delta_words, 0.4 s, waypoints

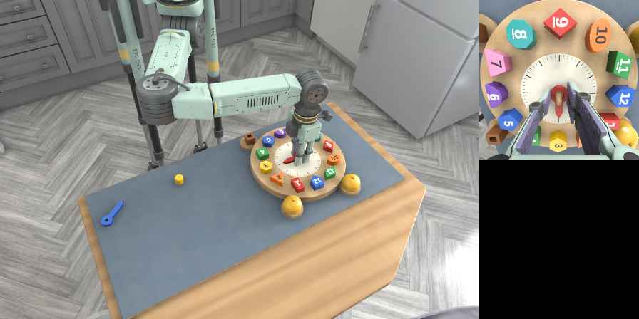R 171 786 703, 0 100 0, 41 0 -91, 28. Base. Camera 838, 0 75 66, 100 0 0

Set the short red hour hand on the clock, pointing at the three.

R right 0 open 15
